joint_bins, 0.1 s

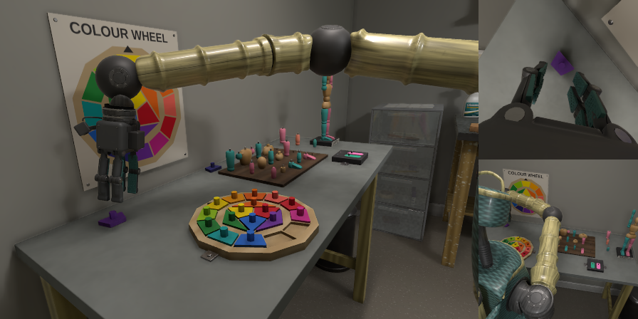R joints 102 -19 79 61 -72 -75 30, 682 475 81, 2 15 -99, 74 -66 -8, 50. Torso joints 512. Base. Camera 62 570 297, 80 -53 -27, -56 -83 -4

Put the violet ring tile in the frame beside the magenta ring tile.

127 125 127 122 129 128 125 114 128 128 128 128
